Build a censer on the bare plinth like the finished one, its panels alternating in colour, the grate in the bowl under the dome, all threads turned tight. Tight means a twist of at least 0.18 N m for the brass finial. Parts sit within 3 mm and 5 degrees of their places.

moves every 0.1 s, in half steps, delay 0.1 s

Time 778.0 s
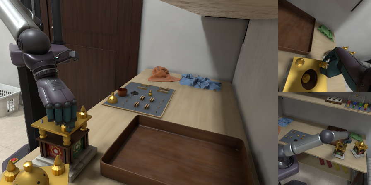C523 R456581368500600500575500434011t515527625i515564626m506543574r490540566l479539560e372493437

Rt501509498i501495498m500500499r500500499l500500499
Rt501514497i501491497m500500497r500500497l500500497
Rt501514497i501489497
Ri502489497m500500497r500500497
Rm500500497r500500497l501501498
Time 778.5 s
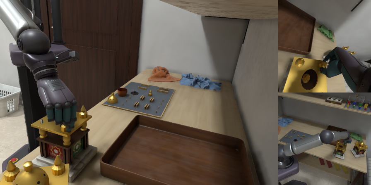C523 R456581368500600501575500434008t515530625i515564625m506543571r490540563l479539557e372493437

Rm500500497r500500497l501501498
Rm500500497r500500497l501501498
Rm500500497r500500497l500500498
hold
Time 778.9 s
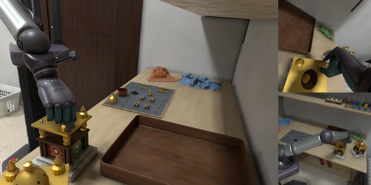C523 R456581368500600501575500433009t515530625i516564626m507544567r491540559l479540554e372493437

Rm500500497r500501497l500500498
hold
hold
Rm500501498r499501499l500501498
hold
hold
Rr500502499
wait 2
Rt501506498i501494498m500500501r500499501l500500501
